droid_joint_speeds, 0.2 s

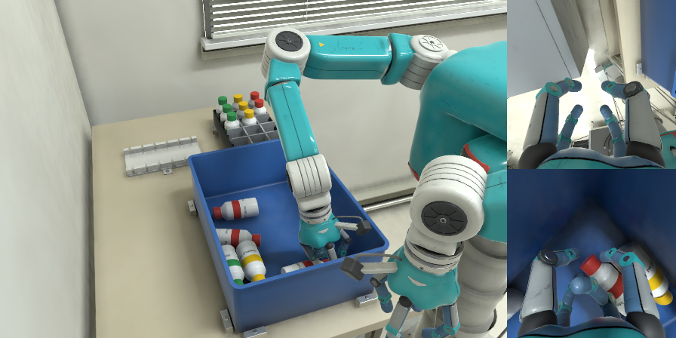R joints 92 47 -97 102 -73 58 -103, 417 -109 35, -14 21 -97, 97 -16 -17, 1, tips 0 -31 123, 25 0 123, 0 -17 79, -25 0 124. L joints 116 45 -100 89 -61 77 -15, 482 123 200, -1 1 -100, 27 -96 -1, 43, tips 0 28 123, 28 0 123, 0 -28 123, -28 0 123. Torso joints 389. Base. Camera 818 296 693, -40 -69 -60, -86 50 -1

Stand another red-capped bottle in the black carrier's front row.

[-0.01, 0.00, 0.00, 0.01, -0.01, -0.01, 0.00, 0.99, 0.000, 0.000, 0.000, 0.000, 0.000, 0.000, 0.000, 0.000, 0.000, 0.000, 0.000, 0.000, 0.00, 0.00, 0.00, 0.00, 0.00, 0.00, 0.00, 0.66, 0.000, 0.000, 0.000, 0.000, 0.000, 0.000, 0.000, 0.000, 0.000, 0.000, 0.000, 0.000, 0.000, 0.000, 0.000, 0.00]
